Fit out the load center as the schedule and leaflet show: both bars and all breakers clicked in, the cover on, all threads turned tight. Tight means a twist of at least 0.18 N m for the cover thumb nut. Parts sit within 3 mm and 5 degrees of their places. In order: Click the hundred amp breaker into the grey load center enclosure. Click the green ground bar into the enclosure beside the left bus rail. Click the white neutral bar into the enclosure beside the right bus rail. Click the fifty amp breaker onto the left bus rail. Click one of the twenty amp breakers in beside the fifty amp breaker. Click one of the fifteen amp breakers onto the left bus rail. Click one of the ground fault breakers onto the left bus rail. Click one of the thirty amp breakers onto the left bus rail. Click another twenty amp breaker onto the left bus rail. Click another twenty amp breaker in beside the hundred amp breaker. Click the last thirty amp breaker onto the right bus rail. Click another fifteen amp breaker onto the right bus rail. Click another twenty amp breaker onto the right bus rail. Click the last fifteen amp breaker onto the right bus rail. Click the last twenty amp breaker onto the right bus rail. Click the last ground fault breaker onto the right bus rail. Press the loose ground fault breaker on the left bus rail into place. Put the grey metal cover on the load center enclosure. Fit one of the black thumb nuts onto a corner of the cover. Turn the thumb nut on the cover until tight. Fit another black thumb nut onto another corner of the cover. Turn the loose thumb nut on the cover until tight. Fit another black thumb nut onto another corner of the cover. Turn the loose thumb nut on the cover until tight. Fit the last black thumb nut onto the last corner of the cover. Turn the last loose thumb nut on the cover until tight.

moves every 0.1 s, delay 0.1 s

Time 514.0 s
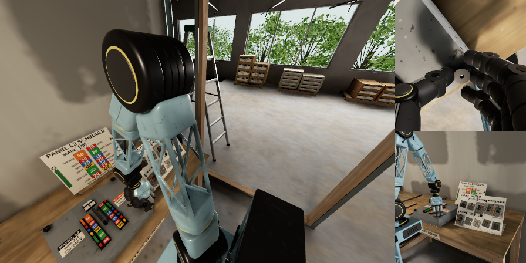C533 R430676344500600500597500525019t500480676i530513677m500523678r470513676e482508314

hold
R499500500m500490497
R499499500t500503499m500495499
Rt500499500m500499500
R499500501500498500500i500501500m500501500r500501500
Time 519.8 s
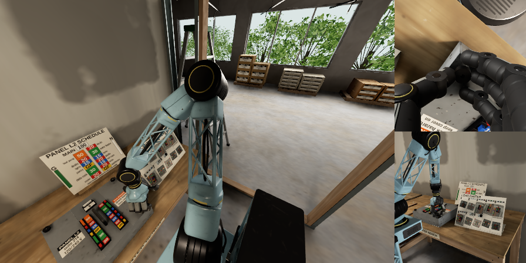C533 R430676344500600500493500400018t500482675i530509675m500524678r470509675e510525359

R500499497500557500500t500511496i500502501m500489497r500503501e479478462
R499499497500558500500t500510496i500503501m500491497r500503501
R499499497500558500500m500492498
R498499498501556500500e481487469
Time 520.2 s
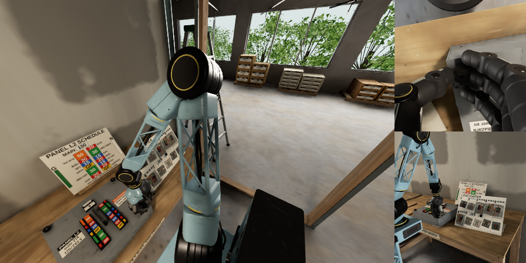C533 R430676344500600500423500437019t500480676i530511676m500522678r470512676e501516343

R498499498501555500500
R498500498500554500500t500513495
R498500498500553501500
R497499498500552501500
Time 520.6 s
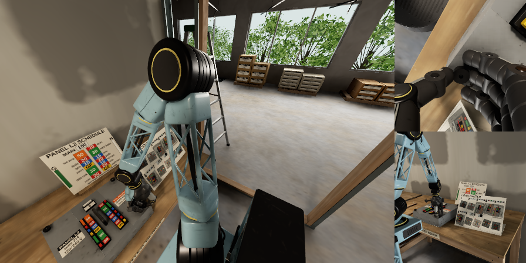C533 R430676344501600500400501510019t500479676i530511676m500522678r470512676e493511332

R497499498500552500500
R497500499500551500500e491498488
R496499500500551500500
R497499500500550501500
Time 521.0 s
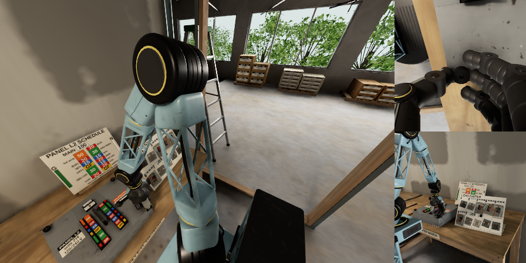C533 R430676344500600500433500574019t500480676i530511676m500522678r470512676e489509324

R496499500501550500500
R496499500501549500500
R496499501500549500500t500512496
R497499501500549501500t500511496
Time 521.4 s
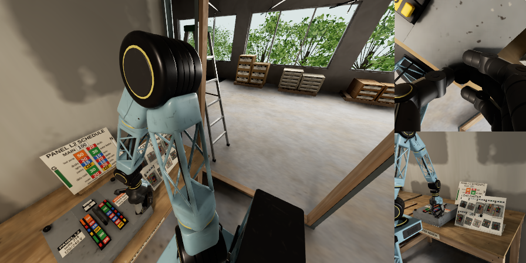C533 R430676344500600500497500600019t500480675i530511676m500523679r470512676e486508320

R497499502500548500500e496499495
R497499502500547500500t500510496i500501500r500501500
R498500502500547500500
R498499502501547500500t500509496
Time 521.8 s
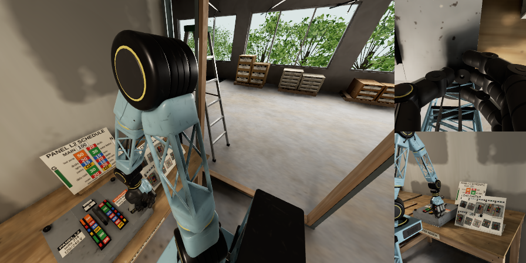C533 R430676343500600500561500579019t500481676i530512676m500523679r470513676e484508317

R498499502501548500500t500508497
R499499502500547500500t500509497m500490497
R499499502500547500500t500510496i500499500r500499500
R499499502500545500500
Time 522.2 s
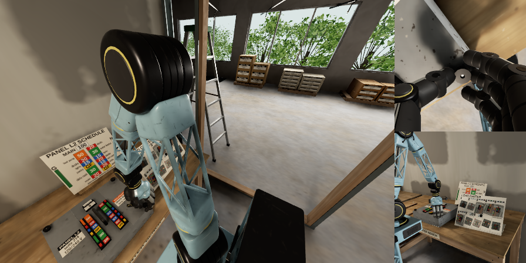C533 R429676344500600500597500523019t500481675i530512676m500524679r470513676e481508314

R500499501501530500500
R500499501500513500500t500509497
R500499500500502500500t500508497
Ri500501501r500501501
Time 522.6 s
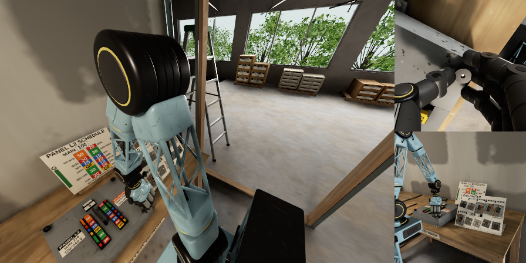C533 R429676344500600500599500487019t500482675i530512676m500524679r470512676e480508312

Rt500506498m500491497
Rt500502499i500500499m500497499r500501500
Rt500499500i500499499m500501500r500499499
R501499500500499500500i500500499r500500499
R501500500500498500500t500499500i500502500m500501500r500501500e502500504
